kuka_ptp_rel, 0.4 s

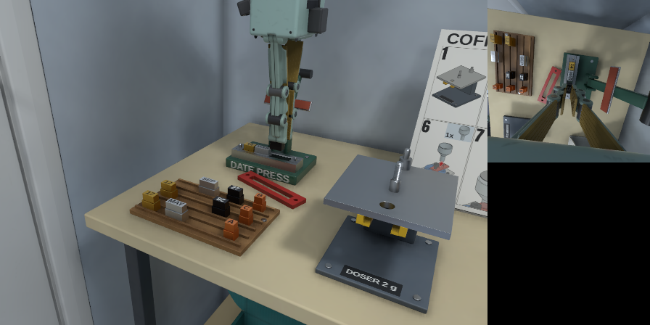R joints 49 55 82 0 44 130, 622 -694 93, 0 0 -100, 1 -100 0, 11. Torso joints 154. Camera 354 -97 324, 45 -79 -42, -86 -51 2

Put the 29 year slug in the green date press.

PTP_REL {A1 -0.02, A2 0.92, A3 -0.18, A4 -0.01, A5 -0.74, A6 0.03}
GRIP(0.0)
